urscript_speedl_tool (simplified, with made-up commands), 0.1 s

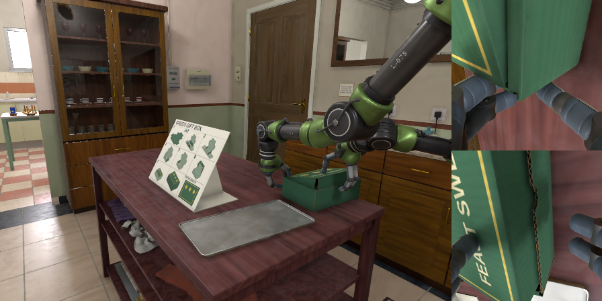R 386 326 928, -17 94 31, 46 35 -81, 79, tips 0 -52 145, 12 44 146, -12 45 146. L 233 383 1046, 55 77 33, -68 64 -35, 15, tips 0 17 145, 12 -16 147, -12 -15 146. Base. Camera 431, 0 24 97, 100 -1 0

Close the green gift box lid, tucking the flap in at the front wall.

right: speedl(in_tool([0.003, 0.028, 0.026, -0.25, -0.01, 0.01]), a=5)
right: rq_move(88)
right: set_thumb([0.000, 0.000, 0.000])
right: set_index([0.000, 0.000, 0.000])
right: set_middle([0.000, 0.000, 0.000])
left: speedl(in_tool([0.000, 0.000, 0.000, 0.00, 0.00, 0.00]), a=5)
left: rq_move(223)
left: set_thumb([0.000, 0.000, 0.000])
left: set_index([0.000, 0.000, 0.000])
left: set_middle([0.000, 0.000, 0.000])
set_base([0.000, 0.000, 0.00])
